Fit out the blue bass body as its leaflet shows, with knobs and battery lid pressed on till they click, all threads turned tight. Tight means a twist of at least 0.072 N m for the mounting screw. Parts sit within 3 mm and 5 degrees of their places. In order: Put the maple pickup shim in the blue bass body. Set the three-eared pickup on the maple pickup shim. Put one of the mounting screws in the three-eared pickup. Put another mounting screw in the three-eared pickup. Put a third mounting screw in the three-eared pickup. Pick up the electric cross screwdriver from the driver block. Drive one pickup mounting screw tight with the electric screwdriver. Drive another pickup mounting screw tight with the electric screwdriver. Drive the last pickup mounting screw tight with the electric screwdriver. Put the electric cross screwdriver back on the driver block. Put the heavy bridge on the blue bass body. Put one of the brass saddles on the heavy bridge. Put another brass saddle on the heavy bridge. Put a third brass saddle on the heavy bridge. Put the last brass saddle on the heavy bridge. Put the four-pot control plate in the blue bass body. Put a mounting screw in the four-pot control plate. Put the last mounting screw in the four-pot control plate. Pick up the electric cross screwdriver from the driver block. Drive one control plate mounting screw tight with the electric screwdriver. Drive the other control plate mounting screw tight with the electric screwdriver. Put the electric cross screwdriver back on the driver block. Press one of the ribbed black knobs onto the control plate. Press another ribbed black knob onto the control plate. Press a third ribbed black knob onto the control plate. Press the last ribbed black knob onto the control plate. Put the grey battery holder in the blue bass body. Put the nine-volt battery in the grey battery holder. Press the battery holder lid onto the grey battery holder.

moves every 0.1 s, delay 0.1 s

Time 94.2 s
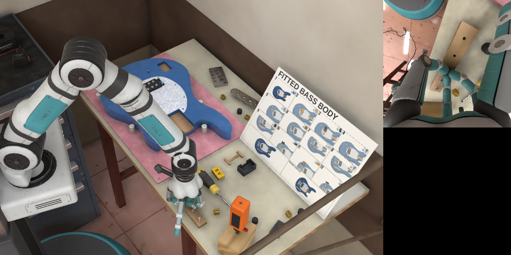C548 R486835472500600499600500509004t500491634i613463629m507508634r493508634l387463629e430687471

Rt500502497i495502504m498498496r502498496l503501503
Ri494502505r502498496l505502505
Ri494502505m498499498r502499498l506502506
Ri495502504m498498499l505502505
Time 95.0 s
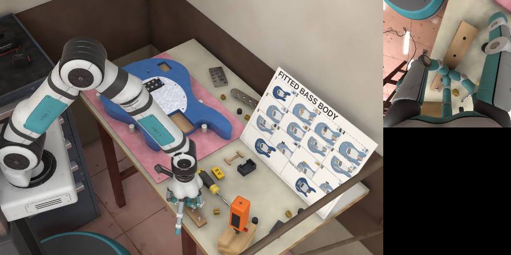C548 R486835472500600499600500509004t500491632i601467638m507508632r493508633l395466636e430687470

R500498498
R499496498i497501502
R499494499r502498498
R499491500
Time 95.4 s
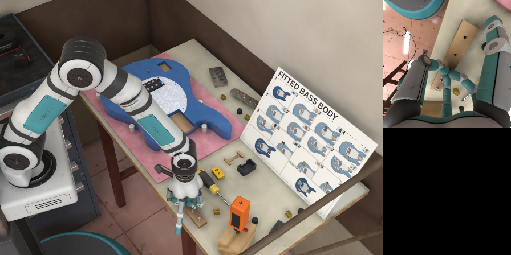C548 R486834472500600499600500509004t500491632i598468640m507508633r493508633l396466637e430686470

R499483500
R499475503
R495472517
R492474533
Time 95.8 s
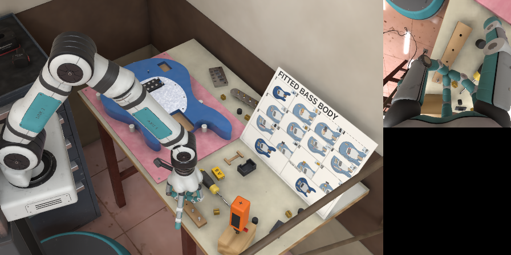C548 R486824475500600500600500509004t500491632i598468640m507508633r493508633l396466637e423682471

R490481544
R489489549
R488494550
R488496550
